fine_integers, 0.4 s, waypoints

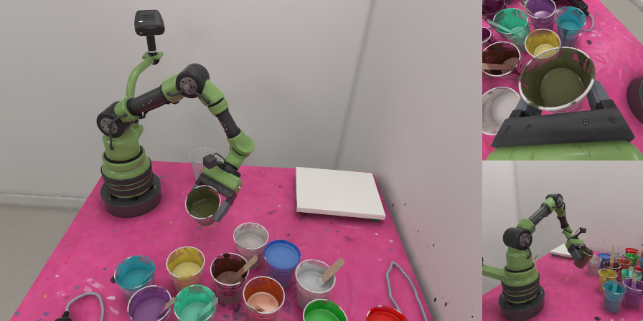R 256 -174 139, -46 -66 -60, -88 42 20, 70. Camera 371 -792 728, -4 81 -58, 100 6 2
25595,-17402,13906,12870,-18311,3907,7000

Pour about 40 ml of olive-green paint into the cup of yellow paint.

23064,-22472,13728,13523,-18933,2367,6132
